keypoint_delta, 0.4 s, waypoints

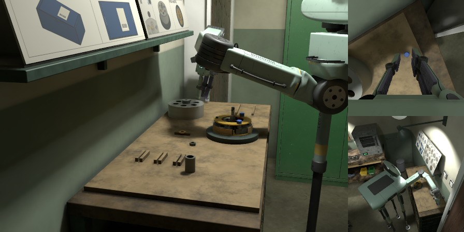R 112 332 1519, -17 97 15, 68 1 73, 27. Camera 1244, 0 27 96, 100 1 0

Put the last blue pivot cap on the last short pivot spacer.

R494502507500500502500500502
